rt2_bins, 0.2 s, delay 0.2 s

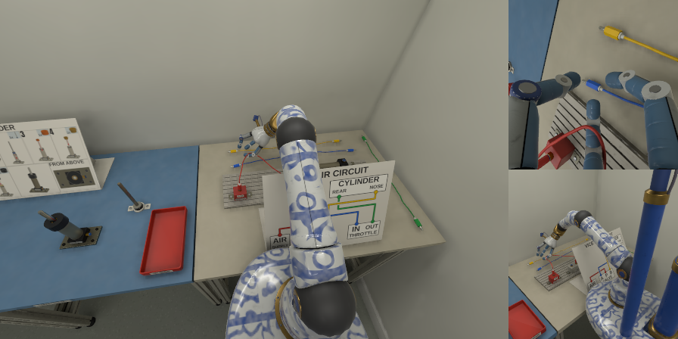R 687 89 82, 14 67 -73, -14 -72 -68, 34, tips 0 -25 146, 21 12 147, -22 13 147. Base. Head -8 50. Camera 16 140 735, 64 -9 -77, -14 -99 0

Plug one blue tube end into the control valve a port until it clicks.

0 123 137 120 128 128 139 194 128 128 128 128 128 128 128 128 128 128 128 128 128 128
